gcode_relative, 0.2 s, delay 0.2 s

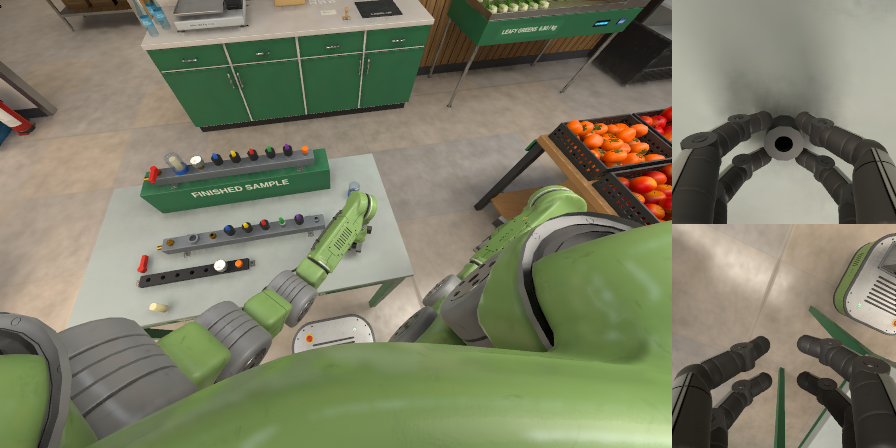R 268 -531 970, -1 0 -100, -42 91 0, 22, tips 18 -19 146, 18 19 147, -18 19 146, -18 -19 146. L 420 -144 844, 0 0 -100, 93 -36 0, 19, tips 19 17 147, 18 -18 147, -18 -18 147, -18 18 147. Base. Head -10 62. Camera 96 -14 1635, 46 -8 -88, -18 -98 0

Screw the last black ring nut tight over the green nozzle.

T1 G91 G1 X0.0 Y0.0 Z0.0 A0.0 B0.0 C0.0 S22.1
T2 G91 G1 X0.0 Y0.0 Z0.0 A0.0 B0.0 C0.0 S0.4
T2 M100 (thumb) 0.0 -1.6 -0.8
T2 M100 (index) 0.0 3.4 -0.8
T2 M100 (middle) 0.0 3.5 -0.8
T2 M100 (ring) 0.0 -2.6 -0.7
